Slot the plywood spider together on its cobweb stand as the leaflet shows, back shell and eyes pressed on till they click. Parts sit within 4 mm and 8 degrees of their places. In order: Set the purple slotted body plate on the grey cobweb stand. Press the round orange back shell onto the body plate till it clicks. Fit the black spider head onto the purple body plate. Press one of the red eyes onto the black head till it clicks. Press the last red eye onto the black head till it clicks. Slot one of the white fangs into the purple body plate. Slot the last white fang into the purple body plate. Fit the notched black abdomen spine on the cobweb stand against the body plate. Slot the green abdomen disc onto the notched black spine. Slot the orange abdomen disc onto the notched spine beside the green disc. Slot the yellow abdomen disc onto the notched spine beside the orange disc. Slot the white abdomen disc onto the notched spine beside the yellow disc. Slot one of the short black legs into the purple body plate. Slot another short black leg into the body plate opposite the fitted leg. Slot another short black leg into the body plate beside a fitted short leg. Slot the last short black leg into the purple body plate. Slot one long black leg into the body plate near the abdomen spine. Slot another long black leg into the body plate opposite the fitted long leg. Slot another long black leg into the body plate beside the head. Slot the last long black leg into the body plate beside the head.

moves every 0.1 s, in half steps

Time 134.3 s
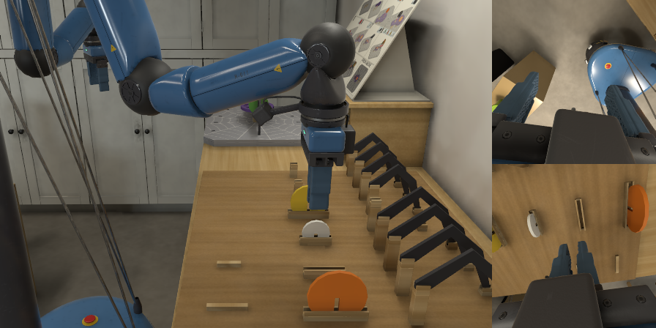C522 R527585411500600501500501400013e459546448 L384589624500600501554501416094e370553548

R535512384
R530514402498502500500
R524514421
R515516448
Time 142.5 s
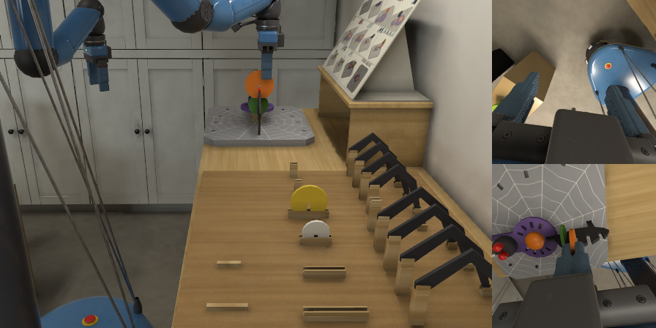C522 R515573586500600501501501400005e469522520 L384589624500600501554501416094e370553548

R500510500
R500510500
R498510500
R498508500
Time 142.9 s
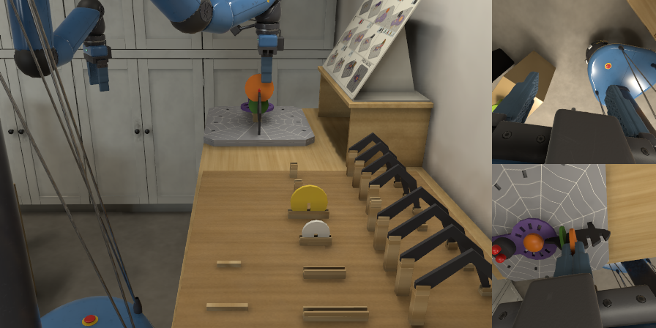C522 R514576586500600501501501400005e469522520 L384589624500600501554501416094e370553548

R500510500
R500510500
R500510500
R500510498
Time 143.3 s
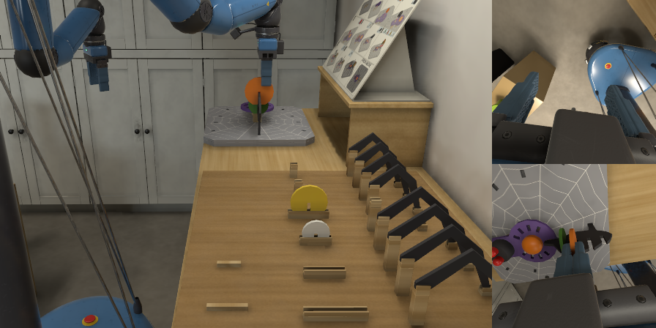C522 R514578586500600501501501400005e468522520 L384589624500600501554501416094e370553548

R500510498
R500510500
R500510500
R500508500
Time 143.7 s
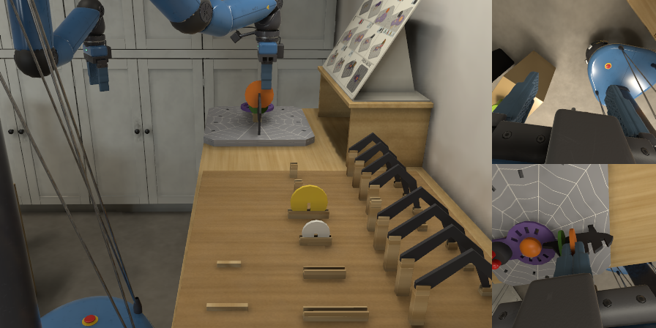C522 R515581586500600501501501400005e468522520 L384589624500600501554501416094e370553548

R498508500
R498510500
R500510500
R500510500
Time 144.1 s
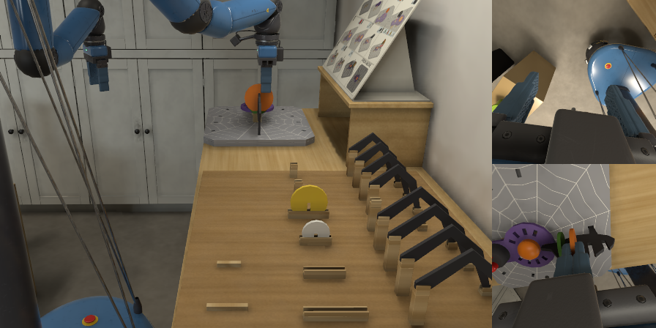C522 R514583586500600501501501400005e468522520 L384589624500600501554501416094e370553548

R500510500
R500510500
R500510500
R500510500
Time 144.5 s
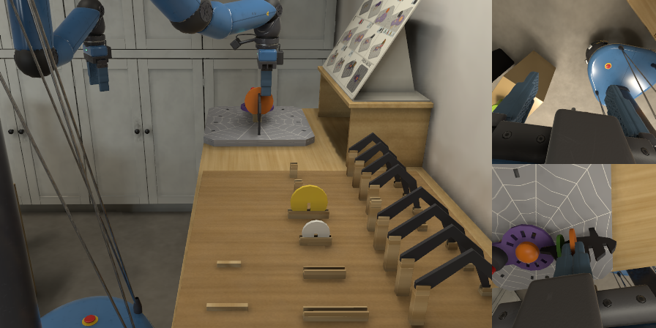C522 R514586586500600501501501400005e468522520 L384589624500600501554501416094e370553548

R500510500
R500510500
R500510500
R500508500
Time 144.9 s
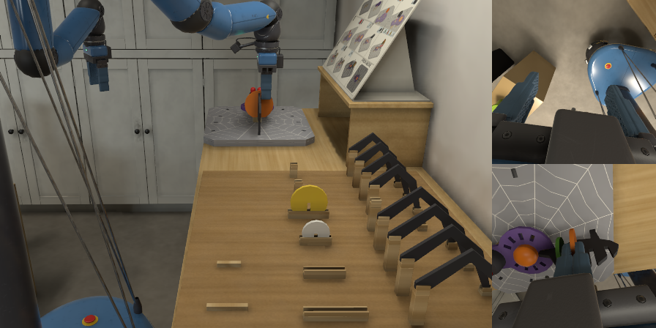C522 R515588586500600501501501400005e469522520 L384589624500600501554501416094e370553548

R500510498
R498510498
R500510500
hold
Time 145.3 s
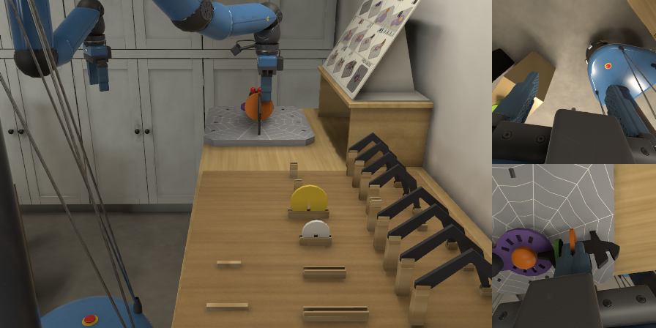C522 R515589586500600501501501400005e469521521 L384589624500600501554501416094e370553548

hold
hold
R500504500500500500510
R502500502500500500508
hold
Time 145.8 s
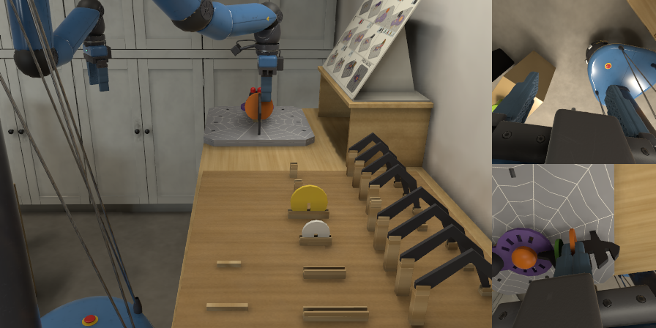C522 R515589586500600501501501400005e469521521 L384589624500600501554501416094e370553548

hold
hold
hold
R500496498
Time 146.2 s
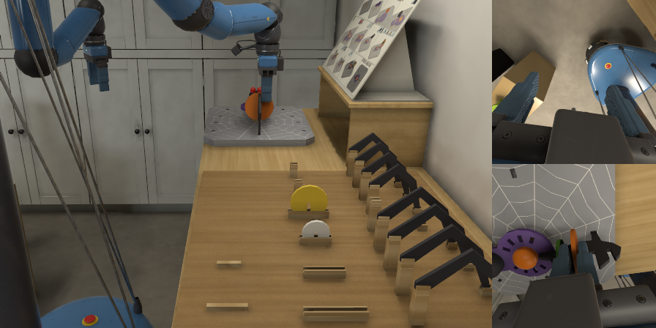C522 R515589586500600501501501400013e469521521 L384589624500600501554501416094e370553548

R500494498
R500480500
R500464500
R501444494
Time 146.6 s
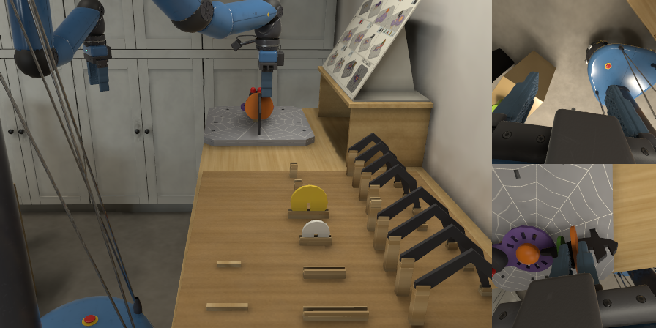C522 R515585586500600501501501400013e469522520 L384589624500600501554501416094e370553548

R501430484
R505434462
R511448439
R515470417
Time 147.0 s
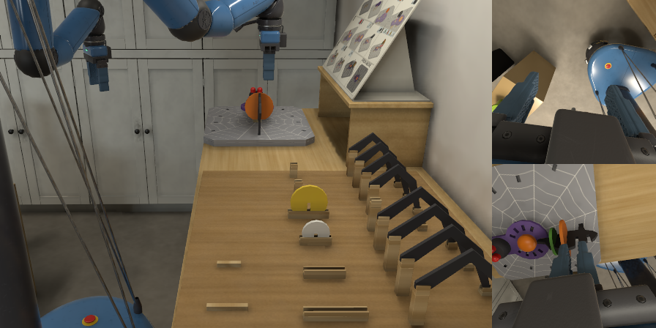C522 R516572580500600501501501400013e468527515 L384589624500600501554501416094e370553548

R516488399500500500500
R518506385503500496500
R520518378505500493500
R521524374505502493500
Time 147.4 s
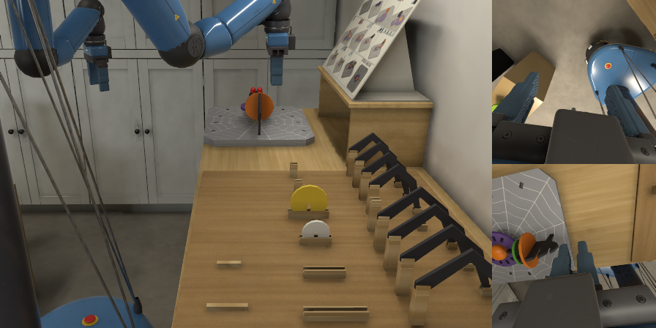C522 R520571554503600504501504400013e464539498 L384589624500600501554501416094e370553548

R520526376503502494500
R520526376499500496500
R520526376496500497500
R520526376496500499500
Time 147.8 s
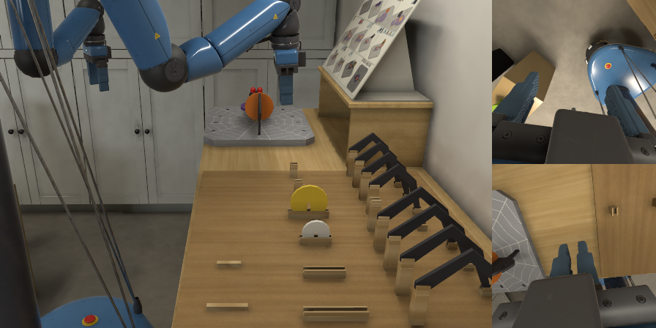C522 R525577526507600505501505400013e458546483 L384589624500600501554501416094e370553548

R520526376495500503500
R520526378493502505500
R520524378493502505500
R520526376495500505500
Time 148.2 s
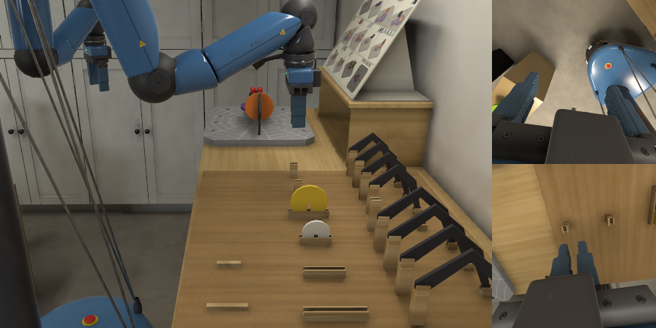C522 R528582503504600503500503400013e455549473 L384589624500600501554501416094e370553548

R520526376497500508500
R520526378
R521526384
R518526400
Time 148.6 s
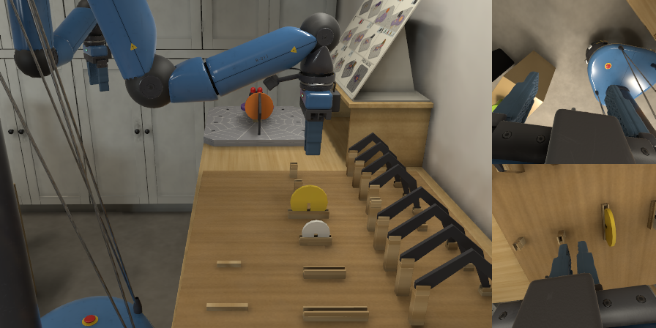C522 R533588473500600501500501400013e456549466 L384589624500600501554501416094e370553548

R512526419
R510522447496500499500
R505516470
R504510487
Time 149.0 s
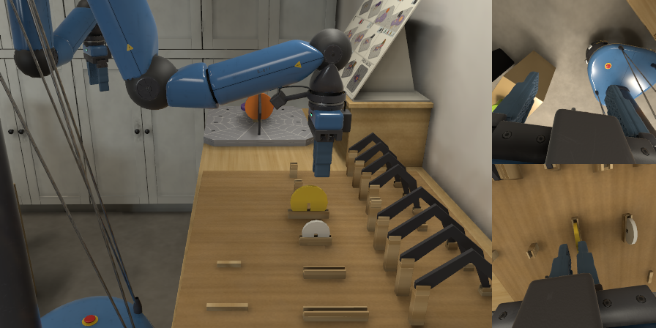C522 R535593460500600500500500400013e457549463 L384589624500600501554501416094e370553548

hold
R500500500
hold
R500502500500500500507
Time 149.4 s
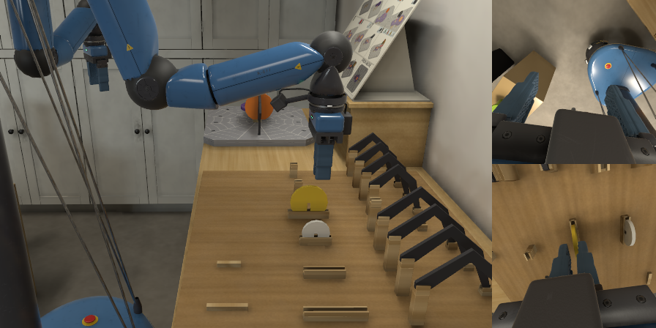C522 R535593459500600500500500400013e457549463 L384589624500600501554501416094e370553548

R498514500
R496528499
R496536497
R498536498
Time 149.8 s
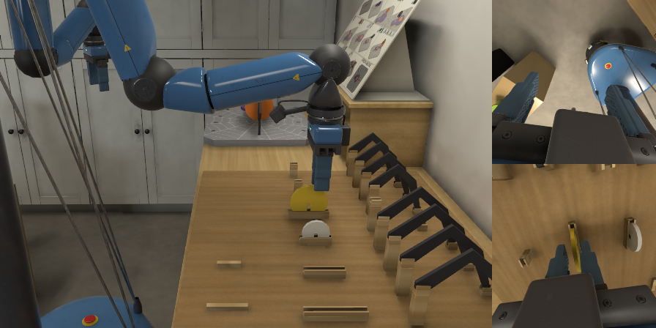C522 R535600459500600500500500400020e456549463 L384589624500600501554501416094e370553548

R498528500
R500518500
R500508500500502500500
hold
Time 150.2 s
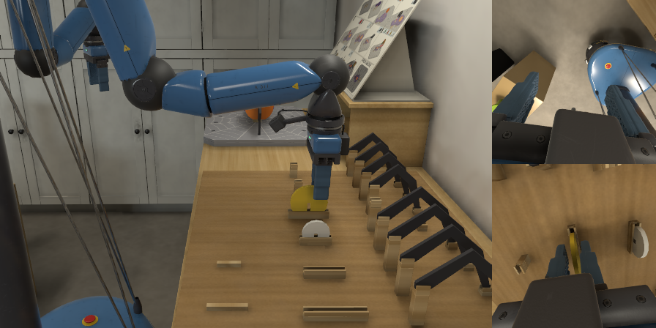C522 R535603459500600500499500400020e455549463 L384589624500600501554501416094e370553548

hold
R500500500500500500480
hold
hold
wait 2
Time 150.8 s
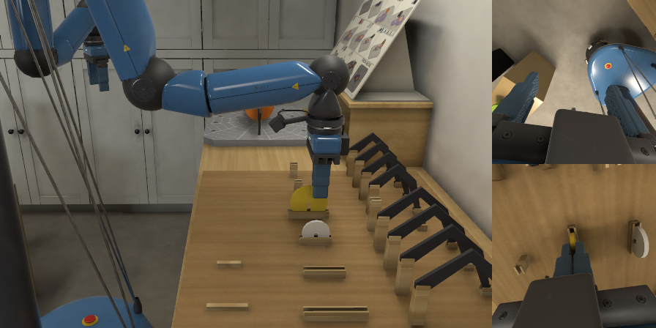C522 R535603459500600500499500400005e455549463 L384589624500600501554501416094e370553548

hold
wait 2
R500498500
R500494500
R500480500
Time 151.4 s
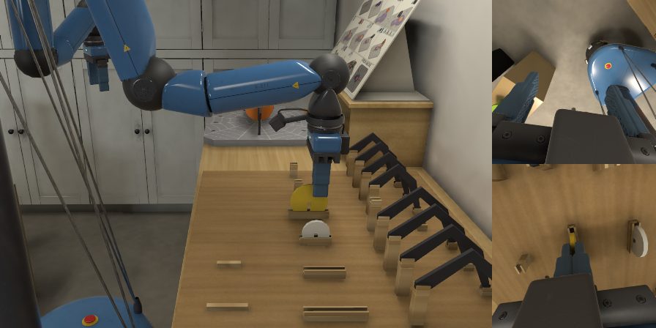C522 R535602459500600500499500400005e455549463 L384589624500600501554501416094e370553548

R500464502
R497446516
R494436535
R488438565500500498500
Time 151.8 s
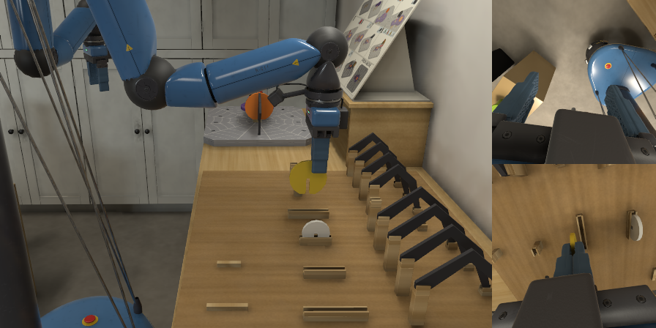C522 R534590465501600500499500400005e456549464 L384589624500600501554501416094e370553548

R484444591501500496500
R481454608501498492500
R481464618504498489500
R478470622506500491500
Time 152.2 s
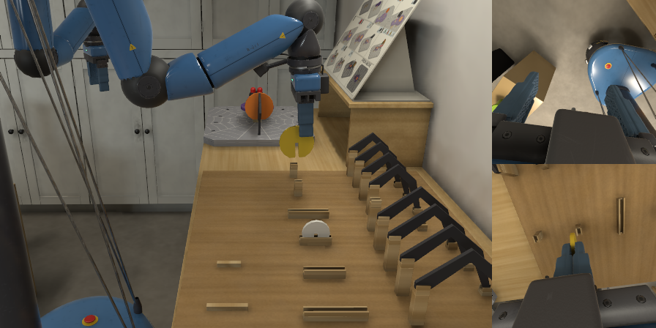C522 R530580489508600501500501400005e453550469 L384589624500600501554501416094e370553548

R478474622507500493500
R480474622509500494500
R482474625509498496500
R480474624507498497500
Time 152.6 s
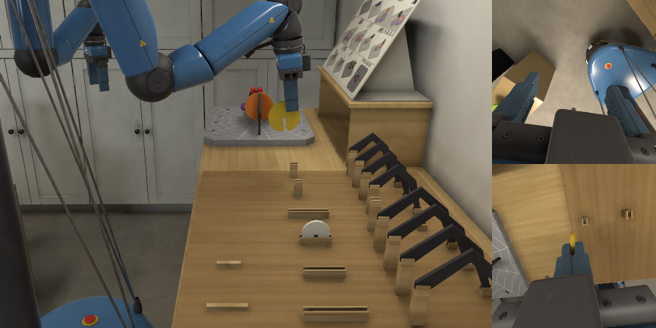C522 R525575516512599506501506400005e454549477 L384589624500600501554501416094e370553548

R480474624506500499500
R480474624506500501500
R480474624506498503500
R480474624503498505500
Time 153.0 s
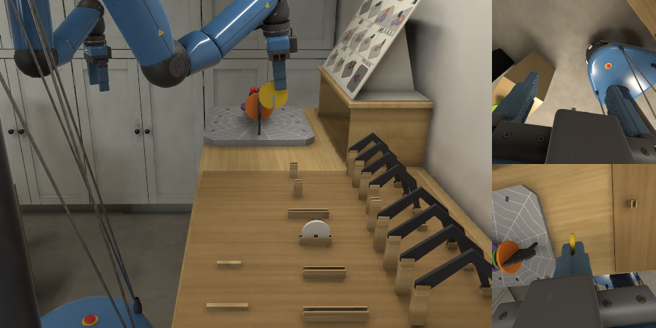C522 R521569544511599509501509400005e459544489 L384589624500600501554501416094e370553548

R480474624501498506500
R480480624494498509500
R480486620490500512500
R482498602490500512500
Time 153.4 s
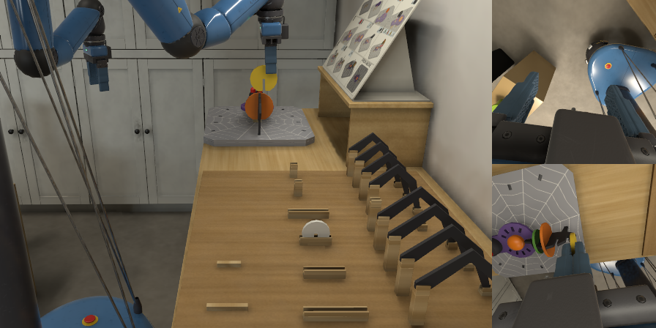C522 R516565571503600503501503400005e466533507 L384589624500600501554501416094e370553548

R488512579492500509500
R494522548495500503500
R496522522
R499514504
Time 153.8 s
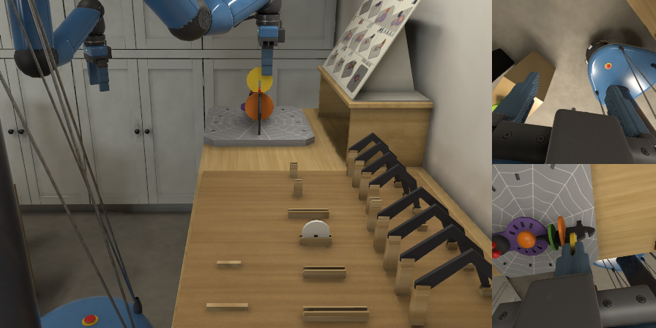C522 R514570580500600500501500400005e468525517 L384589624500600501554501416094e370553548

hold
hold
hold
R500502502
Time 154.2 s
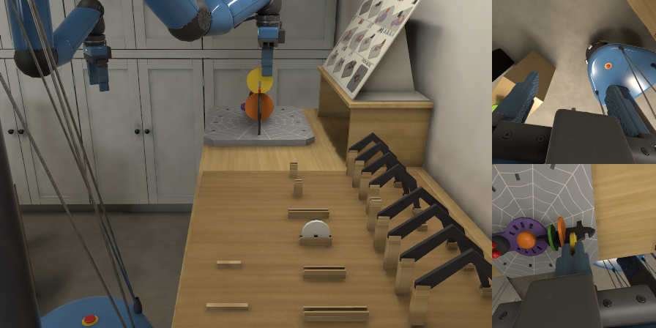C522 R515570580500600500501500400005e468526516 L384589624500600501554501416094e370553548

R500506502
R500508500
R500508500
R498510500
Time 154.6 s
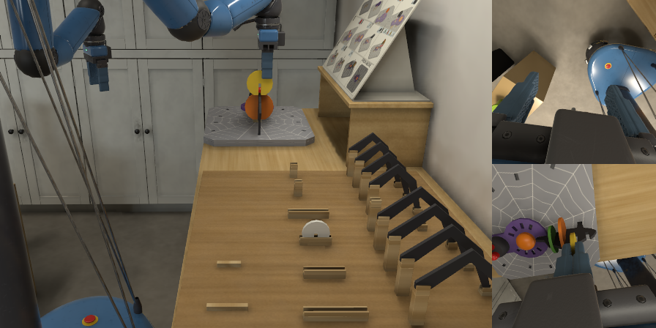C522 R515572580500600500501500400005e468526516 L384589624500600501554501416094e370553548

R498510500
R500510500
R500510500
R500510500
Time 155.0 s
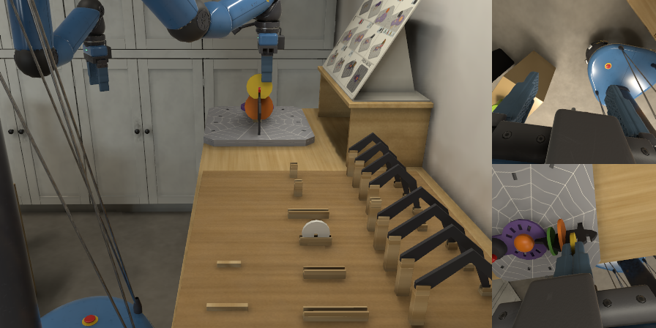C522 R514574580500600500501500400005e467526516 L384589624500600501554501416094e370553548

R500510500
R500510498
R500510498
R500510500
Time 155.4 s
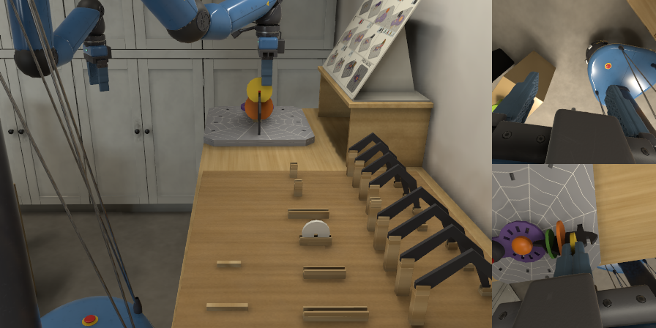C522 R514577580500600500501500400005e467526516 L384589624500600501554501416094e370553548

R500510500
R498510500
R498510500
R500510500
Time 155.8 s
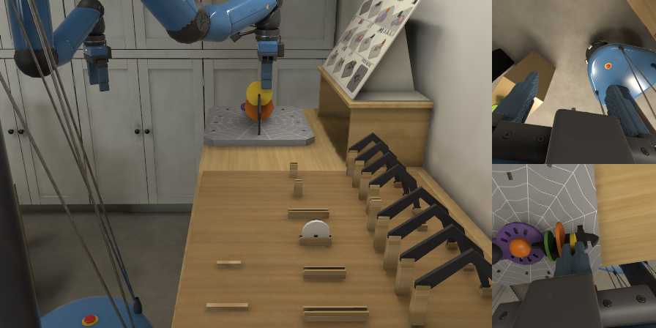C522 R514579580500600500501500400005e467527516 L384589624500600501554501416094e370553548

R500510500
R500510500
R500510500
R500510500
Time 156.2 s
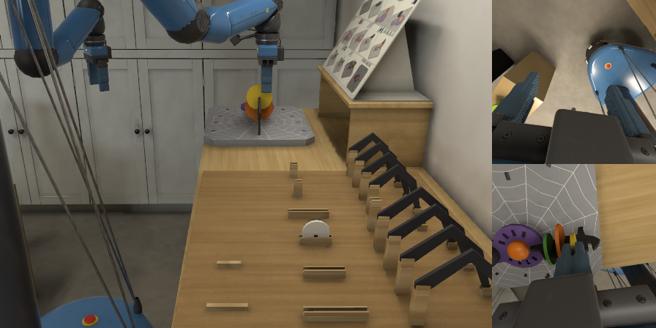C522 R514582580500600500501500400005e467527516 L384589624500600501554501416094e370553548

R500510500
R500510500
R500510500
R500510500
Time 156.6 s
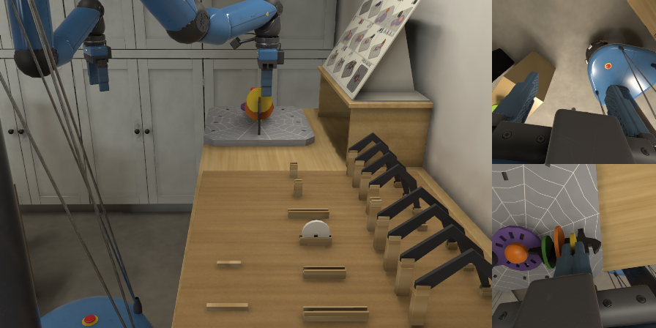C522 R514584580500600500501500400005e467527516 L384589624500600501554501416094e370553548

R500510500
R500510500
R500510500
R500510500
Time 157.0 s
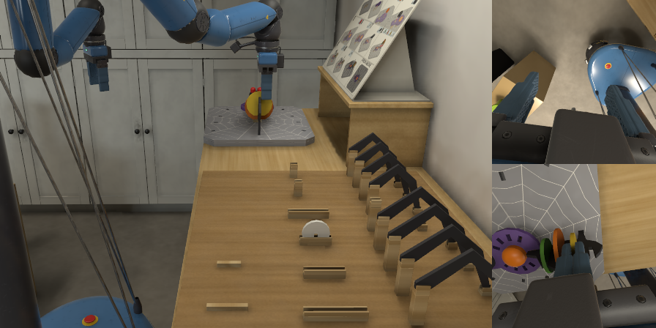C522 R514587580500600500501500400005e467527516 L384589624500600501554501416094e370553548

R500510500
R498510500
R498508500
R500510500
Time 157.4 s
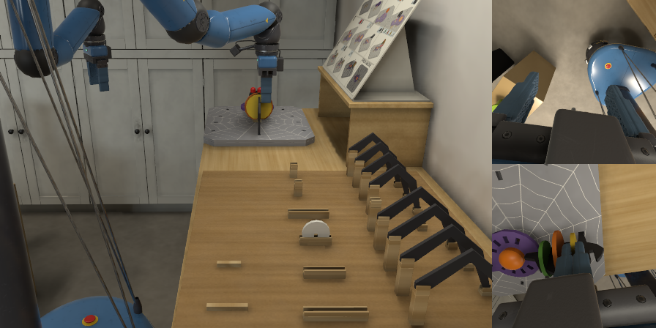C522 R514589580500600500501500400005e467527516 L384589624500600501554501416094e370553548

R500510500
R500510500
hold
hold
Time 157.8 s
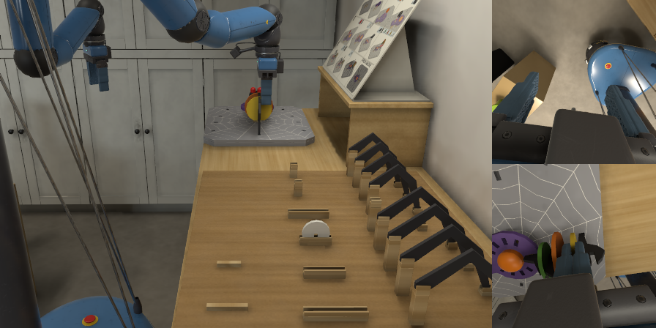C522 R514590580500600500501500400005e467526516 L384589624500600501554501416094e370553548

hold
R500502500500500500510
R502500500500500500508
hold
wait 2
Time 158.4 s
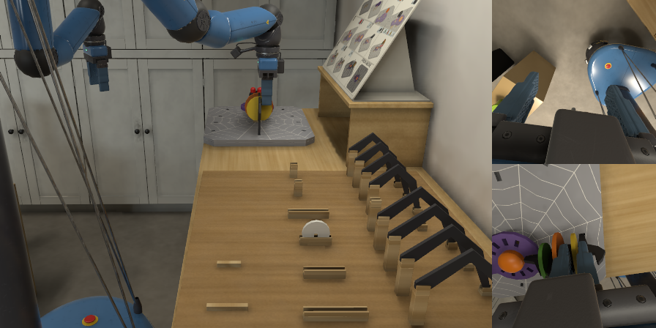C522 R515590580500600500501500400013e467526516 L384589624500600501554501416094e370553548

hold
R498498500
R500494500
R500482500
R500466500
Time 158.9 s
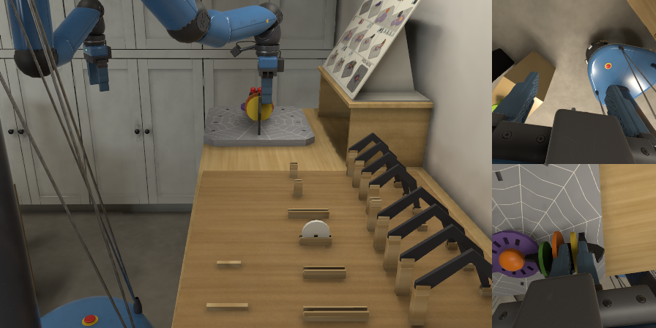C522 R515589580500600500501500400013e467527516 L384589624500600501554501416094e370553548

R499444492
R501428482
R502436466
R504454446500500500500
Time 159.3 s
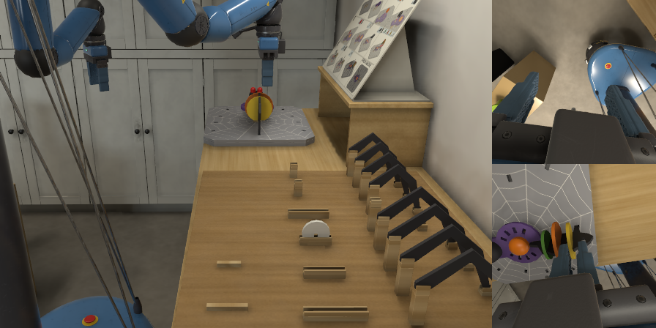C522 R515575576501600500501500400013e467529513 L384589624500600501554501416094e370553548

R506472422501500496500
R507488404503500494500
R507504392504500491500
R509516384504502489500
